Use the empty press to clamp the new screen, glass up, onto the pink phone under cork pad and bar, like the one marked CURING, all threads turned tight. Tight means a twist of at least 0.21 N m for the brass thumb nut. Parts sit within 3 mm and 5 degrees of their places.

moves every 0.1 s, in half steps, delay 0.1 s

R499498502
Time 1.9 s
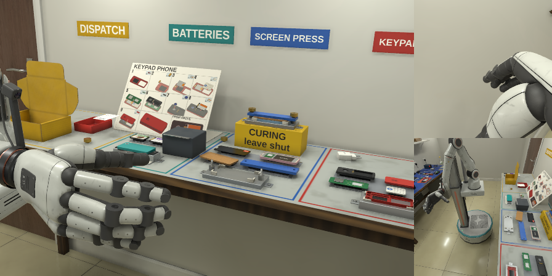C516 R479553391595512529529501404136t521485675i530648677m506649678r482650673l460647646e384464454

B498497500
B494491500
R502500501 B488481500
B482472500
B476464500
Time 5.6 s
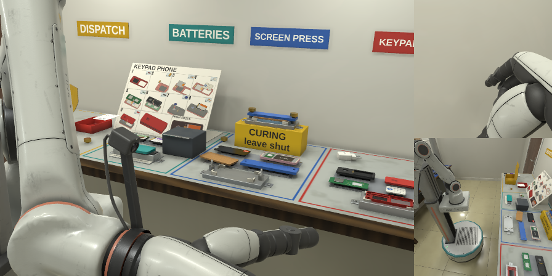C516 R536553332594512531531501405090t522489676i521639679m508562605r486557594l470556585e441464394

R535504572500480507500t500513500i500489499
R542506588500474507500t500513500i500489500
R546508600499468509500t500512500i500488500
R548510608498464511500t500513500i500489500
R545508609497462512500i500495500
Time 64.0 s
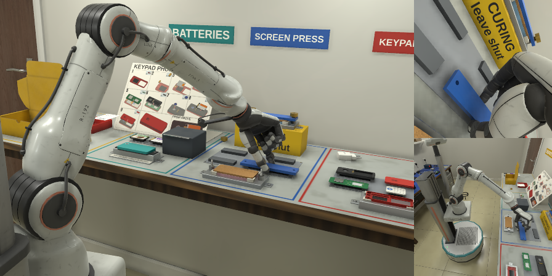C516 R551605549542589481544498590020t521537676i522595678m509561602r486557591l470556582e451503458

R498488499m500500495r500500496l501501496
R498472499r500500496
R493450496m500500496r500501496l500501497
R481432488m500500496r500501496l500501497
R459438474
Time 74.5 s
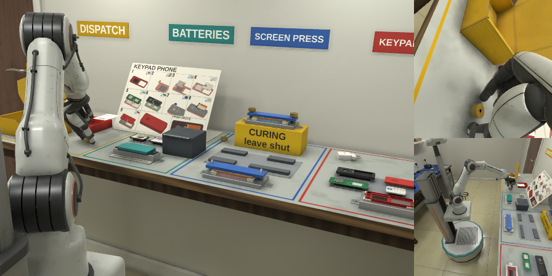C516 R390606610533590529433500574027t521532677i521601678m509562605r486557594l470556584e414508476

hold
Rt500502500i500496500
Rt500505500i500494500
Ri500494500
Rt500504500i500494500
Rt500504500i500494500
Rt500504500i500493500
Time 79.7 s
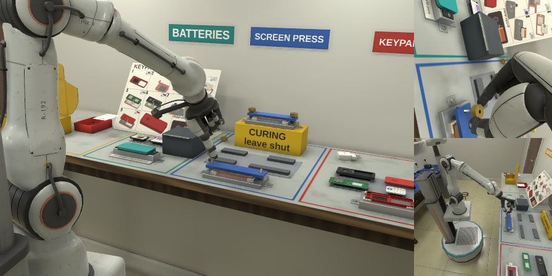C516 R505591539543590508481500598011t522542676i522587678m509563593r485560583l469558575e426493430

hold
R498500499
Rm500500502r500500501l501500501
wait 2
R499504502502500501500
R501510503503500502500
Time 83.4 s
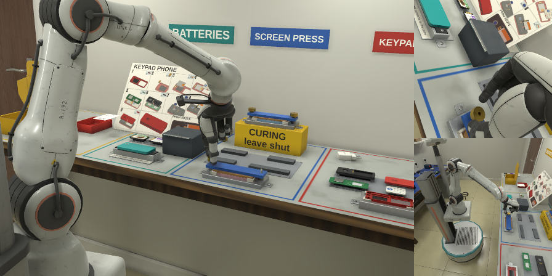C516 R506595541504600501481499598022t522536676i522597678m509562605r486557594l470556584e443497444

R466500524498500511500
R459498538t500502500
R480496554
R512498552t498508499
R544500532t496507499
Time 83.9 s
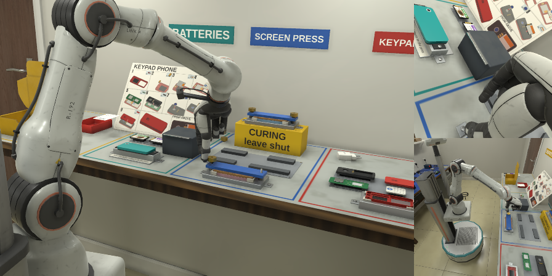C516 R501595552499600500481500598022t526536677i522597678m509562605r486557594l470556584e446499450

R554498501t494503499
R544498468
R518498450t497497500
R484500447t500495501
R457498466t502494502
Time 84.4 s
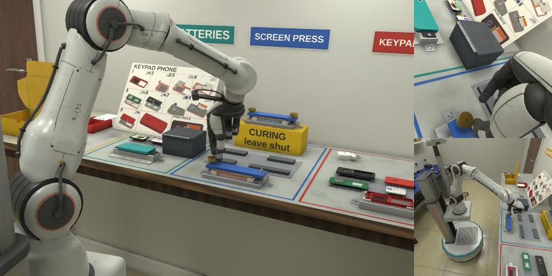C516 R509595545499600501481499598019t514539675i522597678m509562605r486557594l470556584e447499448

R441500496t507495502
R449500529t509501501
R476500553t509508499
R511498554t504511498
R543498537t499509498
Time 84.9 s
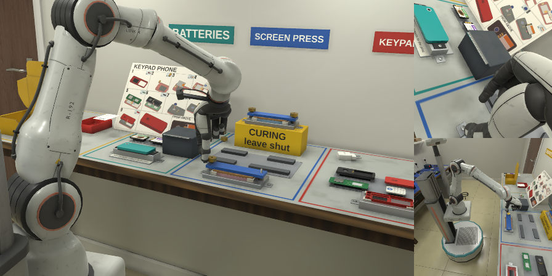C516 R501596552499600500481500598024t528534677i522597678m509562605r486557594l470556584e445499449

R556498502t495506499
R545500467t495501500
R519500448t496497501
R483500444t498493501
R456500465t501490502
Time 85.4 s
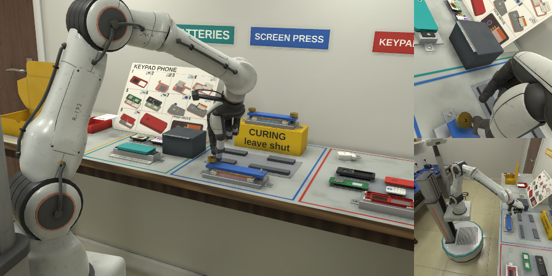C516 R509596545499600501481499598017t515541675i522597678m509562605r486557594l470556584e447499448

R438500497t507492502
R449500529t509500501
R474498552t508507500
R511498554t503510499
R543498537t499509498
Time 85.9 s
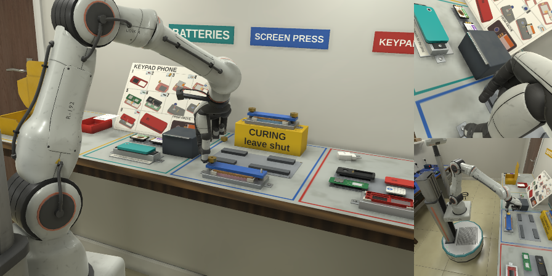C516 R501596552499600500481500598024t528534677i522597678m509562605r486557594l470556584e445499449

R556500502t496505499
R546500468t495501499
R518498450t495497500
R483500444t497492501
R455500462t500490502
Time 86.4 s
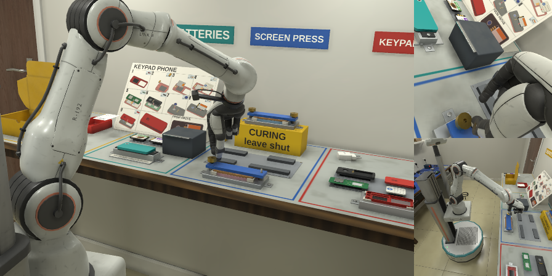C516 R509595545499600501481499598016t515542674i522597678m509562605r486557594l470556584e447499448

R438502494t506491503
R449500529t509499501
R476500553t508506500
R511498554t504510499
R543498534t499510499
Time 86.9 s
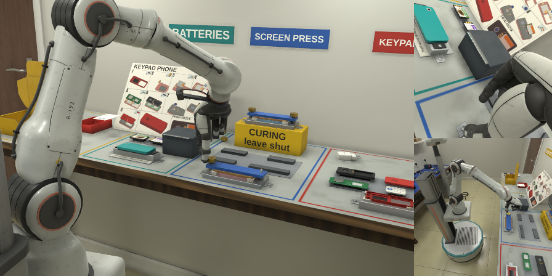C516 R501596552499600500481500598026t528532677i522597678m509562605r486557594l470556584e446499450

R556498502t495506499
R548500469t493501500
R520500449t493497500
R483500444t496492501
R469500455t500490502
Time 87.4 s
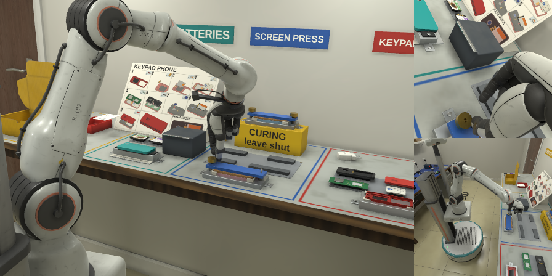C516 R509596545499600501481499598016t514542675i522597678m509562605r486557594l470556584e447499448

R475498472t506492502
R490498489t507497501
Rt503500500
Rt501502500
R498498499
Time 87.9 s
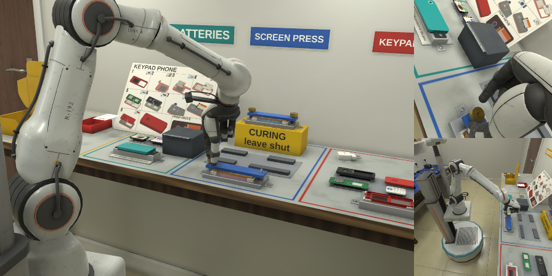C516 R506596541499600501481499598023t522535677i522597678m509562605r486557594l470556584e445497445

hold
hold
R474500515
R455500531
R465500549
R494498558t500507499
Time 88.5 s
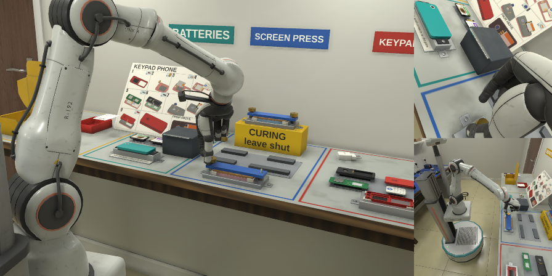C516 R499596547499600500481500598027t523531678i522597678m509562605r486557594l470556584e443497447

R532498544
R555498518t496505499
R553498484t495502499
R535500456t496498500
R501498446t498496500
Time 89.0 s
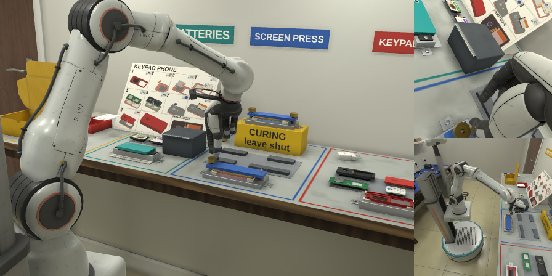C516 R509596549499600500481499598015t519543675i522597678m509562605r486557594l470556584e449500451

R470500450t500493501
R446500478t504494501
R436500512t508498501
R458498544t508503500
R492498561t505508500
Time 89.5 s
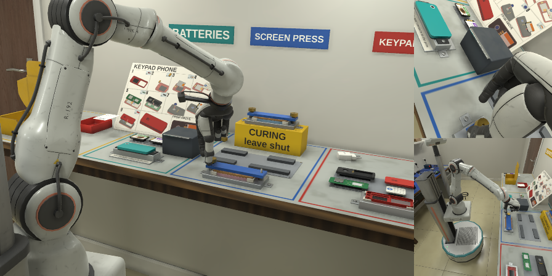C516 R499596547499600501481499598027t523531677i522597678m509562605r486557594l470556584e443497446

R534500547t501506500
R557498519
R557498481t498501500
R537498452t497498500
R501498439t497496500
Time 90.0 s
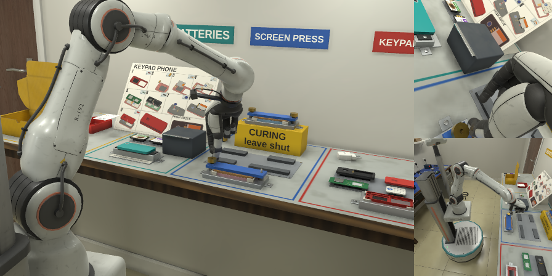C516 R510596549499600500481499598017t521541676i522597678m509562605r486557594l470556584e450500451

R470498443t499494501
R471500460t502496500
R487500475t504499500
R500500486t502500500
R501498491t501501500
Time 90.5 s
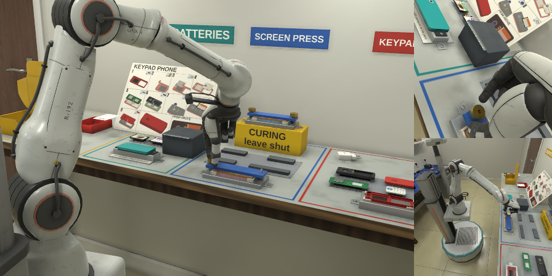C516 R506596540500600501481499598024t521534677i522597678m509562605r486557594l470556584e445497445

hold
hold
hold
Rt500505500i500494500
hold
Ri500494500
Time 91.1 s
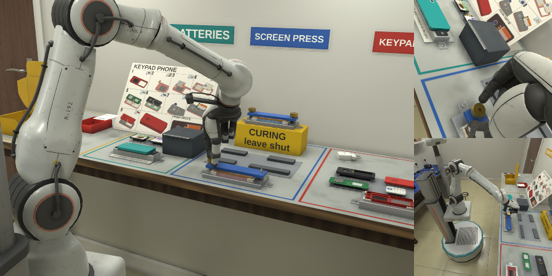C516 R506596539499600501481499598017t522539677i522593679m509562605r486557594l470556584e445497445

Rt500504500i500494500
Rt500504500i500496500
Rt500504500i500499499
Rt500504500
Rt500504500
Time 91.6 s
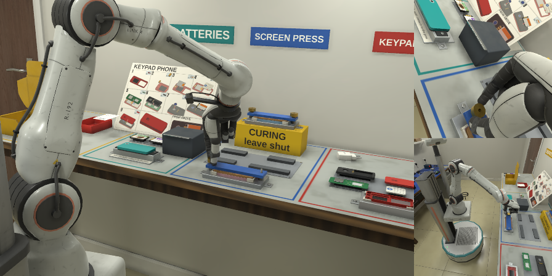C516 R506596539499600501481499598010t522545677i522591678m509562605r486557594l470556584e445497445

Rt499500500
Rt500509497i501488497m500500498r500501498l501500499
Rt501520493i503477493m500499495r500500496l501500496
Rt503528490i505470489r500500496
R498498499500512500500m500500495r500500496l501501496
R499498497500534500500m500500495r500500496l501501496
R498496496500550500500i504472490r500500496
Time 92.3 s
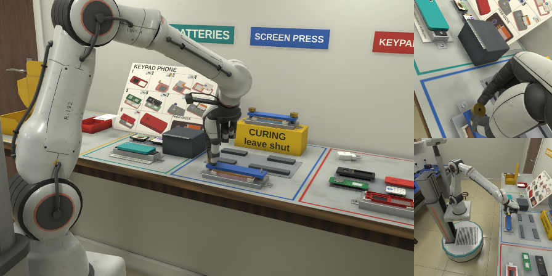C516 R506596540499600500488499599007t521547676i523588678m509561599r486557589l470556579e442496443

R498496496499554497500m500500496r500501496l500501497
R497498498499552497500m500500496r500501496l500501497
R499498497499550497500
R499496497499544497500m500500496r499501496l500501497
R498496499499524497500
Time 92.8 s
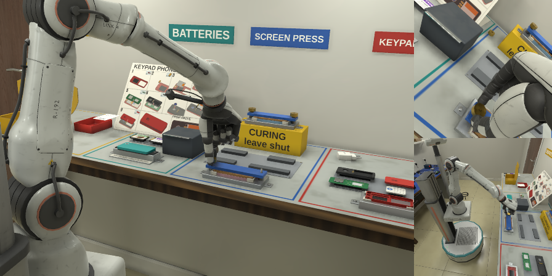C516 R506596539499600500536500593007t521547676i522589678m510561593r486558583l470558575e433494437

Rt505527491m500501497r499502498l500501498
hold
R499496497500500500500m500502499r500502499
hold
R499498497500504500500
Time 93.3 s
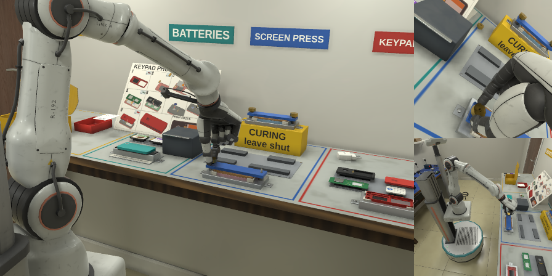C516 R506596539499600500542500591008t521547676i522589678m510563589r486560580l469559572e433494436

R499498497500518500500
R499496497500532500500
R497496498500536500500
R497496498498536499500
R498498499498538499500
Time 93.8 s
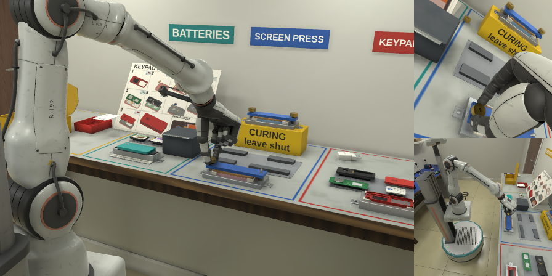C516 R506596539499600501562500578008t521547676i522589678m510564589r486560580l469559572e430494435

R498498499498538499500
R496496500498538499500
R497496501498542499500
R498496499498538499500
R498496499498522499500
